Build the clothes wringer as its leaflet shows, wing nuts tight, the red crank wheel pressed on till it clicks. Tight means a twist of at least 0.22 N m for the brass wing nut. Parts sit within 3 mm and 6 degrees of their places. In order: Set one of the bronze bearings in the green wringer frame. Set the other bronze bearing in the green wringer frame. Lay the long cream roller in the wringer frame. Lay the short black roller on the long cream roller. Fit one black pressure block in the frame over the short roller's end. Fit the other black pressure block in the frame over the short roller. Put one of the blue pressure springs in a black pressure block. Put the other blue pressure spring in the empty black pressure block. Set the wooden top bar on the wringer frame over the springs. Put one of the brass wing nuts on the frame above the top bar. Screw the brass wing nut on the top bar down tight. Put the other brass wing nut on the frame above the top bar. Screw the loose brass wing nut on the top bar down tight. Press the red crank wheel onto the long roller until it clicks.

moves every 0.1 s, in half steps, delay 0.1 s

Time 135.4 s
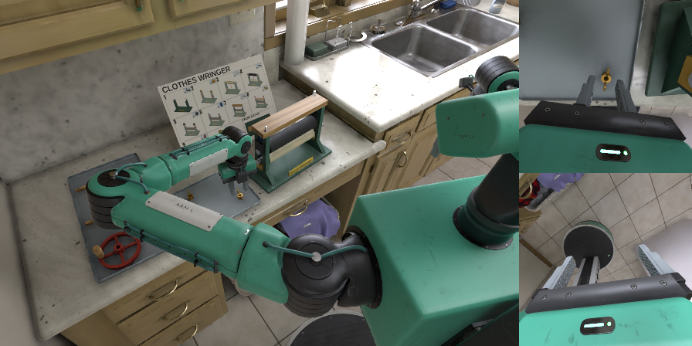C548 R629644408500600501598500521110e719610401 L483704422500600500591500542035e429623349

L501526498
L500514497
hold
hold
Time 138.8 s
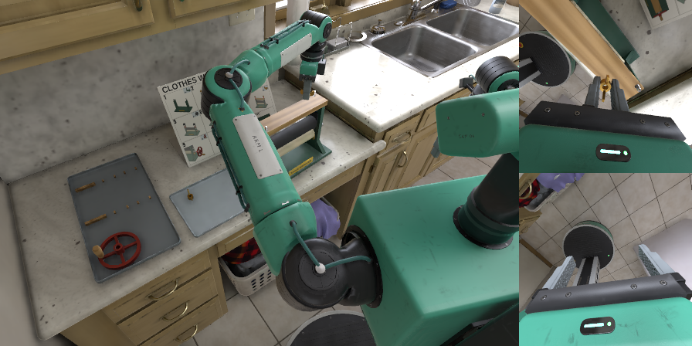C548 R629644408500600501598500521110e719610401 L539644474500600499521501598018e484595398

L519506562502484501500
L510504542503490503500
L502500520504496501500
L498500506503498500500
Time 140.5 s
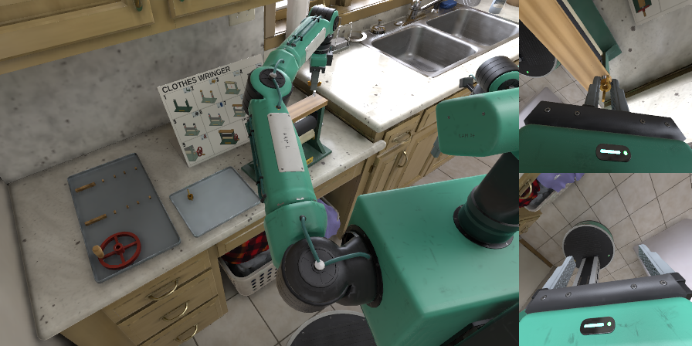C548 R629644408500600501598500521110e719610401 L546647489500600500509500600018e504600405

L498514496
L495514496
L498514496
L498518496
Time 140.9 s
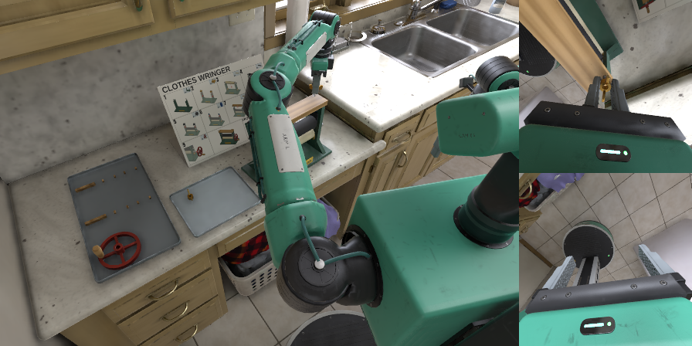C548 R629644408500600501598500521110e719610401 L547650489500600500509500600018e503601405

L497518497499500502507
hold
hold
hold
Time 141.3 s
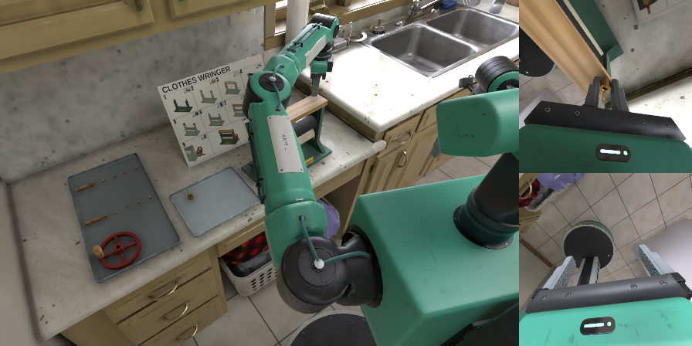C548 R629644408500600501598500521110e719610401 L547652489500600500508500600018e503603406

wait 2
L500502497500502500538
L500500497
hold
L501494493
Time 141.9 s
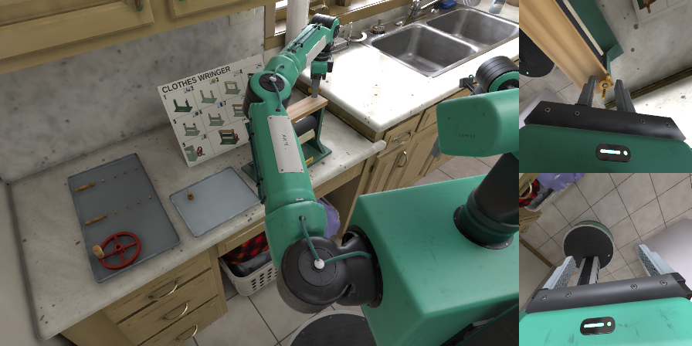C548 R629644408500600501598500521110e719610401 L547653489499600500509500600044e503603406

L517496475e495490496
L534500458
L529502446
L508500442
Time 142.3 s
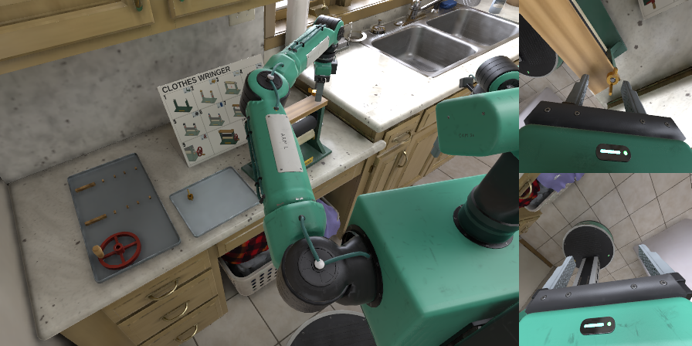C548 R629644408500600501598500521110e719610401 L551653485499600500509500600056e501601405

L479498452
L459498464
L446498484
L443498503e475500490
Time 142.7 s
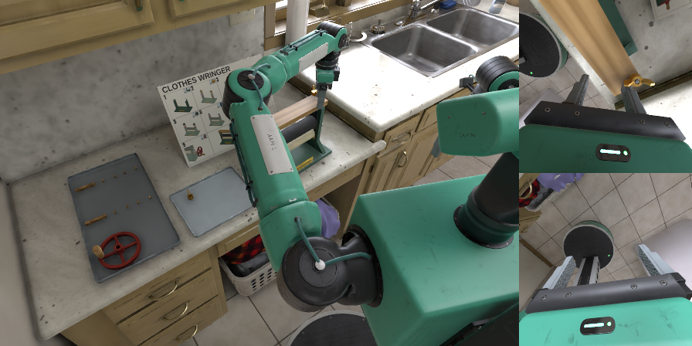C548 R629644408500600501598500521110e719610401 L548653476499600500510500600057e490599401

L454500525
L476498542
L503500547
L525500539
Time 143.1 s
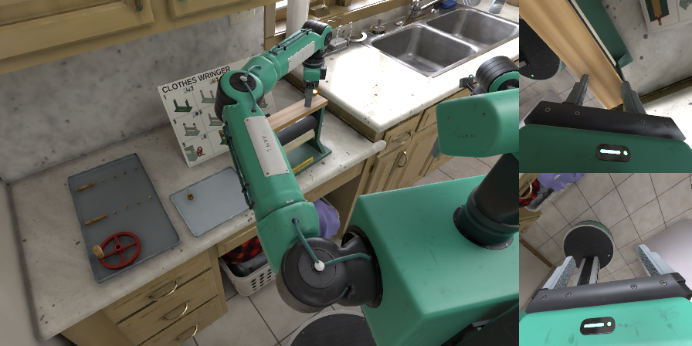C548 R629644408500600501598500521110e719610401 L540653480500600500510500600056e489600401

L543500520
L551498500
L549498478
L536498459501500498500e488488493
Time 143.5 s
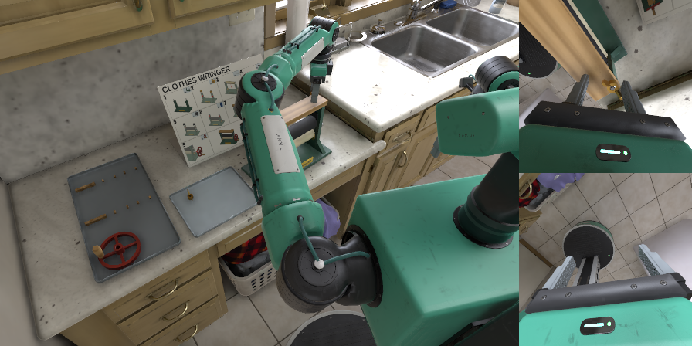C548 R629644408500600501598500521110e719610401 L547653485499600499509501600056e500602405

L509496448
L484496446
L462498464
L446498487
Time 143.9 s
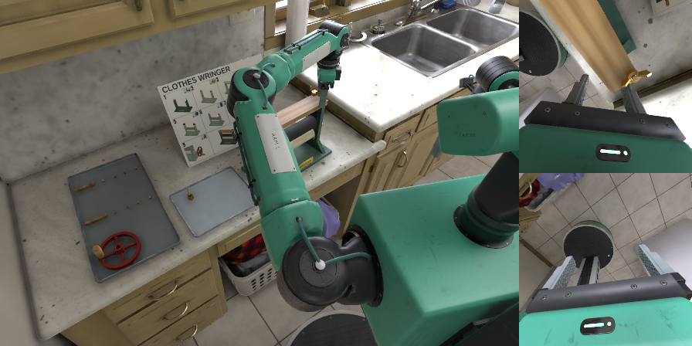C548 R629644408500600501598500521110e719610401 L551653477500600500509500600057e493599402

L444500509
L451500525
L474500538
L501498547
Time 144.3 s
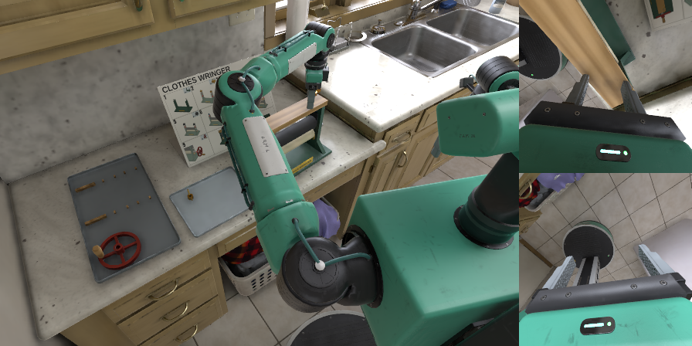C548 R629644408500600501598500521110e719610401 L541653478500600500509500600056e487600400

L527498537
L546498519e560504518
L554500497e542496508
L554498482
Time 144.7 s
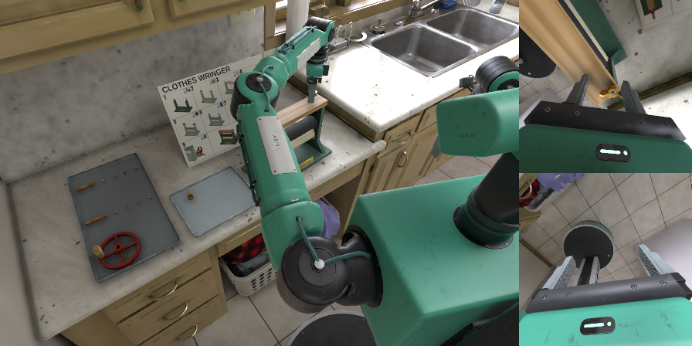C548 R629644408500600501598500521110e719610401 L544653485500600499509501600056e497602404

L533498462
L510498449
L478498451
L459498464
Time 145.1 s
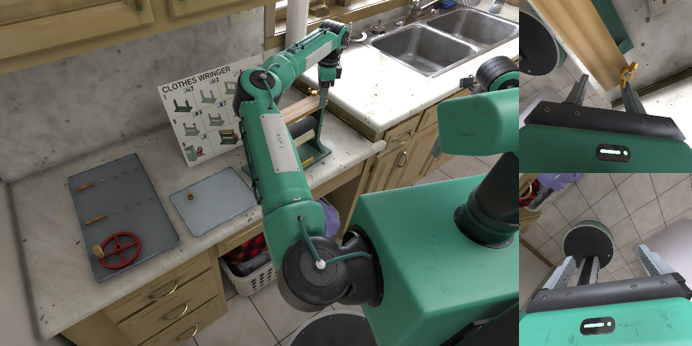C548 R630644408500600501598500521110e719610401 L552654479499600500509500600057e496600403

L447498483
L443498500
L454500525
L474500541e534508515
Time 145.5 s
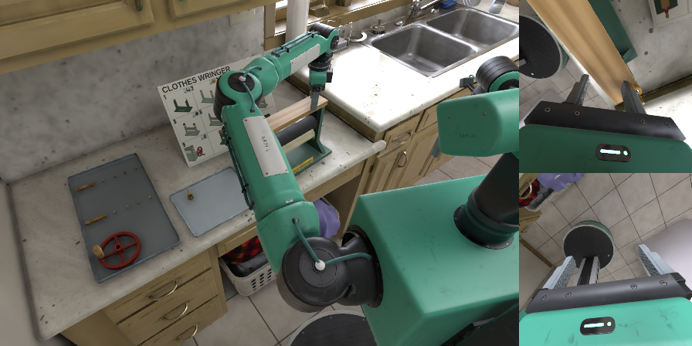C548 R629644408500600501598500521110e719610401 L543653476500600500509500600056e487600400

L503500547
L524498540
L542498521
L551498500
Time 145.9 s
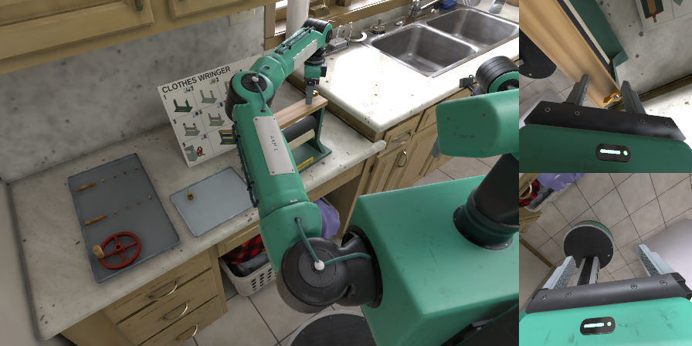C548 R629644408500600501598500521110e719611401 L542654485500600499509501600056e495601403

L549498478
L536498459
L509498448
L485498449e453488485
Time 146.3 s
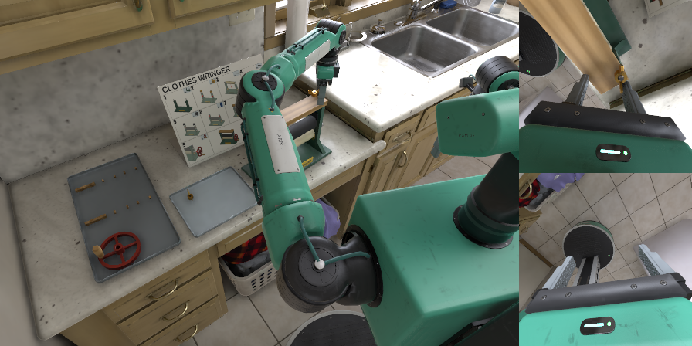C548 R629644408500600501598500521110e719610401 L552654482500600500509500600057e498601404

L462498464e454490483
L449498484
L442500507
L449500525
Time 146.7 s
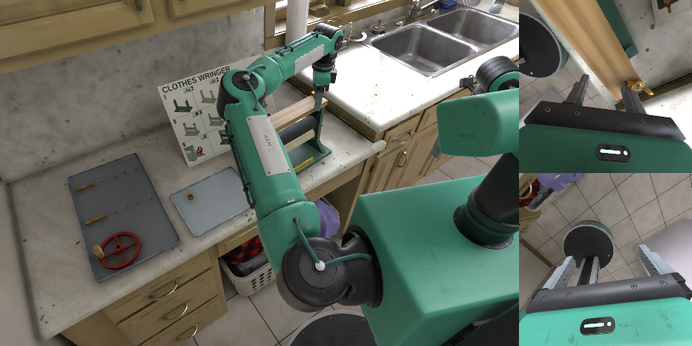C548 R629644408500600501598500521110e719610401 L546654475500600500510500600057e488599400

L471500539
L499498546
L527498537
L545498521
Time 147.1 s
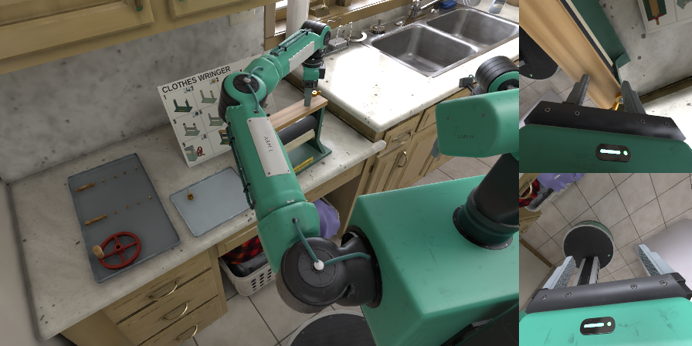C548 R629644408500600501598500521110e719610401 L540654482500600499509501600056e492601402

L554500500e547500512
L549500488
L513498503
L475496524
